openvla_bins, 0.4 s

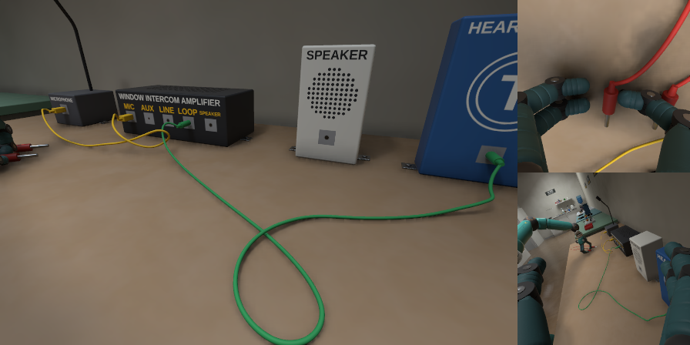R 346 -230 89, -83 -16 54, 55 -5 83, 126, tips 0 -75 146, 12 74 147, -12 74 147. L -455 -18 450, 12 89 45, -40 -37 84, 27, tips 0 23 130, 12 -22 131, -12 -21 131. Base. Head 23 24. Camera 169, 0 -91 -41

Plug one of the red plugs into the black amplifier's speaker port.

128 128 128 128 128 128 255 128 128 128 128 128 128 128 128 128 126 132 131 128 128 128 37 128 125 128 128 132 128 128 132 128 128 128 128 128 128
